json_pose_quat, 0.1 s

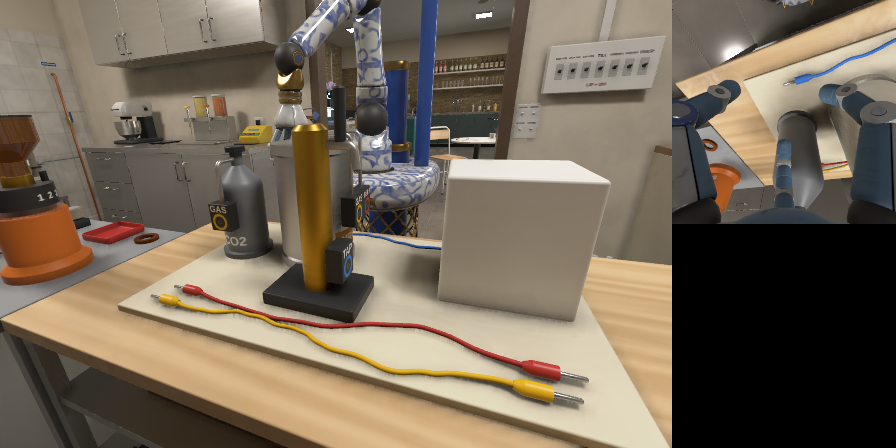R 374 -124 985, 0 -7 -100, 73 68 -5, 84, tips 0 -56 147, 41 24 147, -41 24 147. Base. Camera 1109 356 1114, -85 -41 -34, -42 91 -4
{"arm": {"position": [0.374, -0.124, 0.985], "rotation": [0.017, 0.397, 0.917, -0.033], "gripper": 0.084, "thumb": [0.000, -0.056, 0.147], "index": [0.041, 0.024, 0.147], "middle": [-0.041, 0.024, 0.147]}, "base": [0.000, 0.000, 0.000]}

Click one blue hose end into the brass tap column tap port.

{"arm": {"position": [0.386, -0.117, 0.947], "rotation": [0.033, 0.517, 0.854, -0.042], "gripper": 0.065, "thumb": [0.000, -0.048, 0.147], "index": [0.031, 0.018, 0.147], "middle": [-0.031, 0.018, 0.147]}}
